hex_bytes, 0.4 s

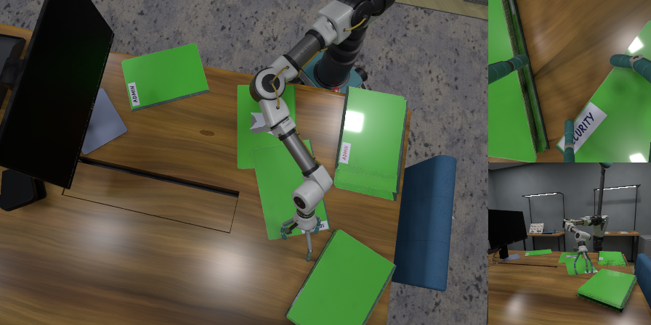R 229 1389 44, 8 88 -47, -16 47 87, 125, tips 0 -69 200, 59 34 200, -60 34 200. Base. Camera 1418, 1 97 25, 100 -1 0

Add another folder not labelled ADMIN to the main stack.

7DE8B57A480080080048080080080080380D7F6800800800800800800
